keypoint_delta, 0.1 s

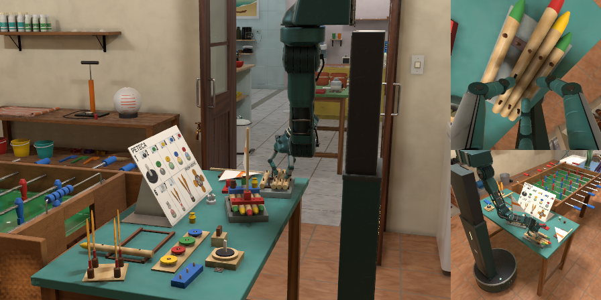R 230 595 2072, -9 99 6, 98 10 -19, 43, tips 0 -30 153, 26 15 152, -26 15 152. Base. Camera 668, 0 23 97, 100 1 0

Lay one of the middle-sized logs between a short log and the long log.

R499499500494500500503501498t500500499i501501499m497501501 B500500500
